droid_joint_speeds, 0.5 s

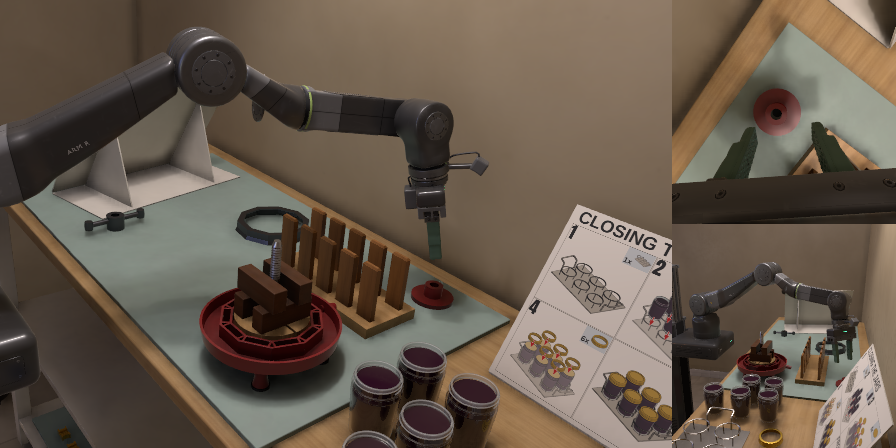R joints 16 72 23 -8 73 34, 797 -315 128, 15 -18 -97, -75 -66 1, 56. Torso joints 520. Base. Camera -44 -929 600, 63 66 -40, 75 -66 10

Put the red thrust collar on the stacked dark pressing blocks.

[-0.01, 0.20, -0.13, -0.02, -0.06, 0.12, 0.49, 0.000, 0.000, 0.000, 0.000]
